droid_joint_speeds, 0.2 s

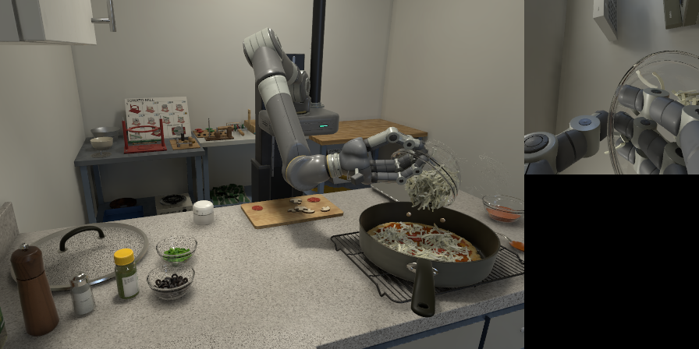R joints 39 64 27 90 62 97 11, 755 32 1193, 51 81 29, -5 36 -93, 0, tips 0 -10 174, 30 14 176, 0 11 179, -30 16 180. Torso joints 889. Base. Camera 1430 -557 1415, -90 28 -33, 30 95 0

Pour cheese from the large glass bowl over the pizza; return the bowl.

[-0.21, 0.25, -0.07, -0.66, 0.01, 0.02, 0.39, 1.00, 0.000, 0.000, 0.000, 0.000, 0.000, 0.000, 0.000, 0.000, 0.000, 0.000, 0.000, 0.000, 0.000, 0.000, 0.000, 0.00]
